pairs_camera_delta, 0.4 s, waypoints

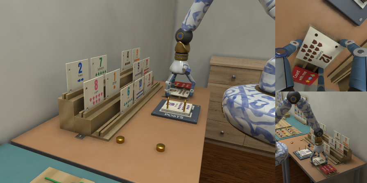R 185 -1 920, -5 95 32, -93 -16 33, 114, tips 0 -64 147, 55 32 146, -59 33 147. Base. Camera 301, 5 -95 -31

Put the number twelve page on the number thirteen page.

position x=+0 y=-2 z=-3 rotation rx=-0.2 ry=+0.1 rz=-0.1 grip=-17 thumb thumb_x=+0 thumb_y=+1 thumb_z=+1 index index_x=-9 index_y=-5 index_z=+1 middle middle_x=+11 middle_y=-5 middle_z=+1 | base forward=+0 left=+0 turn_left=+0.0
